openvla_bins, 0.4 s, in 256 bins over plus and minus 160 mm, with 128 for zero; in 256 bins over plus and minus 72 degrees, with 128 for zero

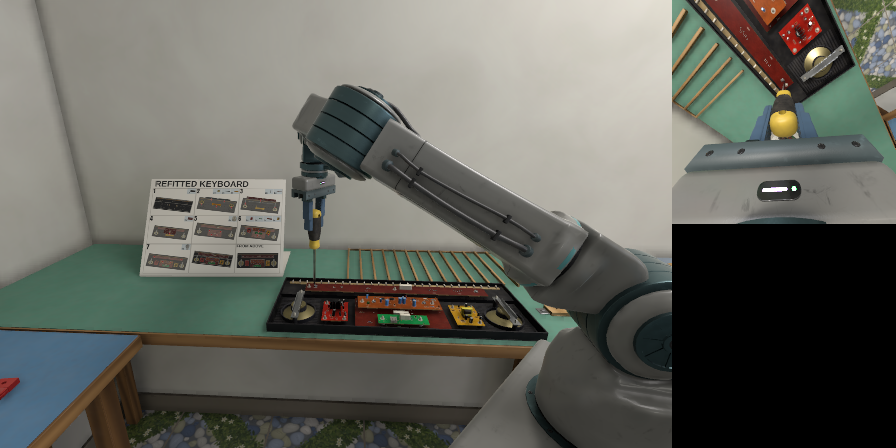R -55 -1 812, -3 95 31, -60 23 -77, 31. Base. Camera 445, 1 -95 -30

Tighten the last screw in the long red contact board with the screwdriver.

128 128 127 129 43 101 52 128 128 128
